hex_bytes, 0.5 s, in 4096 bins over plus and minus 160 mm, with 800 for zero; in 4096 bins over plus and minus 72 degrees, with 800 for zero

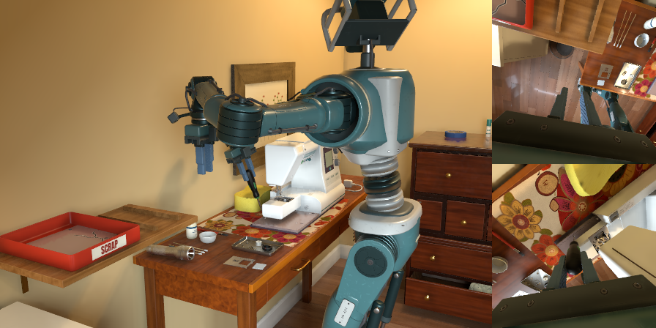R 5 436 1815, 32 95 2, 73 -26 63, 25. L -112 287 1286, 0 100 1, 48 0 88, 24. Base. Camera 1382, 0 21 98, 100 2 0

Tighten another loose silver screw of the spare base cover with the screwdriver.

7F67EF8257FE7F9356FF5800800800800800800C65800800800
